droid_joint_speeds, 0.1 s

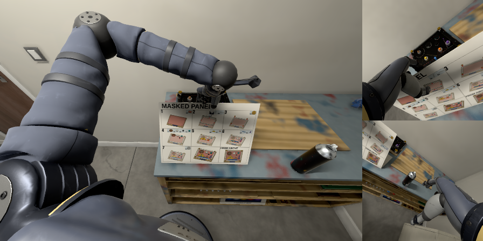R joints 51 116 -38 110 122 -63 -19, 377 -481 1243, 0 0 -100, 94 34 0, 96, tips 15 -12 123, 24 106 124, 6 106 125, -10 40 66, -21 38 59. L joints 111 28 -109 110 73 -86 109, 524 102 1118, -6 -3 -100, -89 -45 7, 44, tips 15 -17 124, 23 -76 125, 7 -76 126, -10 -40 66, -21 -40 60. Torso joints 789. Base. Head 26 49. Camera 120 34 1497, 59 29 -75, 44 -90 0

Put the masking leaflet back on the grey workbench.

[0.01, 0.01, -0.01, 0.01, 0.01, 0.00, -0.01, 0.00, 0.000, 0.000, 0.000, 0.000, 0.000, 0.000, 0.000, 0.000, 0.000, 0.000, 0.000, 0.000, 0.000, 0.000, 0.000, 0.16, 0.03, 0.17, -0.05, 0.21, -0.14, -0.17, 0.46, 0.000, 0.015, 0.000, 0.000, -0.015, 0.000, 0.000, -0.015, 0.000, 0.000, 0.000, 0.000, 0.000, 0.000, 0.000, 0.000, 0.000, 0.000, 0.00, 0.00, 0.00]
